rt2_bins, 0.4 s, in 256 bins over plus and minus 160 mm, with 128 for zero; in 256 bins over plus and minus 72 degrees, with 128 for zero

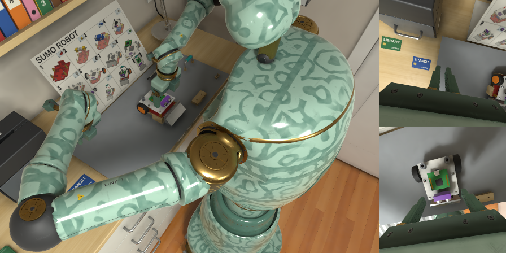R 408 -38 113, 13 0 -99, -1 -100 -1, 86. L 483 277 174, 33 1 -94, 0 -100 -1, 12. Base. Camera -42 491 897, 31 -49 -82, -84 -55 1

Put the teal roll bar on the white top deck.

0 144 70 137 127 122 128 55 128 128 128 128 128 128 226 128 128 128
